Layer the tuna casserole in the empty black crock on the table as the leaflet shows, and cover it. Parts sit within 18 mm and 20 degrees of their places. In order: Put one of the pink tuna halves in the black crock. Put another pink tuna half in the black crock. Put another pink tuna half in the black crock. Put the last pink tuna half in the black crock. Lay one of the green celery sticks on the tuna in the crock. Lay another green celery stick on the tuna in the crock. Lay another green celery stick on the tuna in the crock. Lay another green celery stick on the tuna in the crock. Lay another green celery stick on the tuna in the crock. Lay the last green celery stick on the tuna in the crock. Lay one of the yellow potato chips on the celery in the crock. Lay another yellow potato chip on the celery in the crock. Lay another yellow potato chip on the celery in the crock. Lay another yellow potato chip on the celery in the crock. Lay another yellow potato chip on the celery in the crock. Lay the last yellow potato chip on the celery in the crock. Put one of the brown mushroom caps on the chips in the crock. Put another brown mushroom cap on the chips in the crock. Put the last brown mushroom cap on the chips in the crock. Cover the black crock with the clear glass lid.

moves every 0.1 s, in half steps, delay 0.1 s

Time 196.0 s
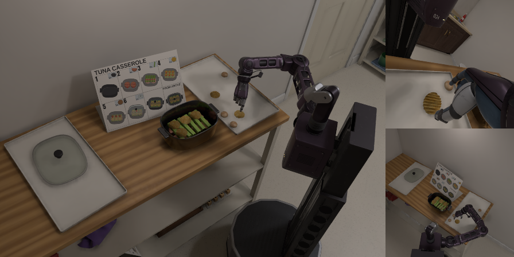C548 R580829592500600498483498401042t513502605i513577606m505537562r492534555l483532550e646790624

hold
R499526498
R498552499
R499560498502500499500
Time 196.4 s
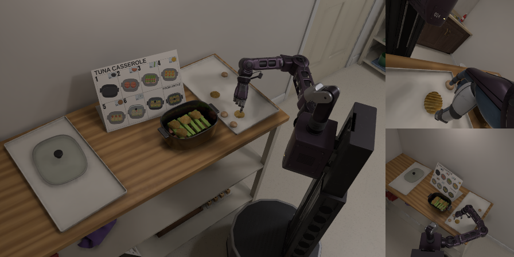C548 R580836592500600498483498401042t513502605i513577606m505537562r492534555l483532550e646792624

R499550498
R499536498
R499528498
R499522498
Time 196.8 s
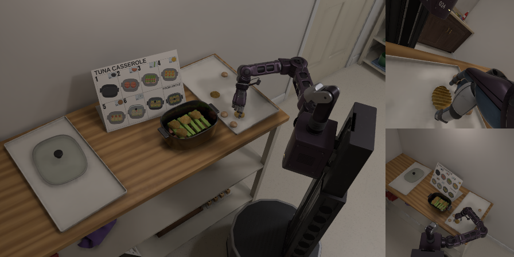C548 R580843592500600499483499401042t513502605i513577606m505537562r492534555l483532550e645794624

R501516498
R501508498
hold
hold
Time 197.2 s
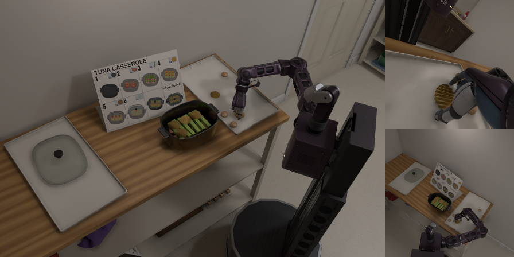C548 R580845592500600499483499401042t512502604i513576606m505537562r492534555l483532550e645795624

R500504500t501505500i500496500
hold
Rt500505500
Rt500506500i499496500
hold
Ri500496500
Rt500501500i500495500
hold
Ri500495500
Ri500495500
hold
Ri501494500
Rt501506501i501496500
Rt501511501i501491500m500500498r500500498l500501499
Rt501516500i501487499m500500497l500500498
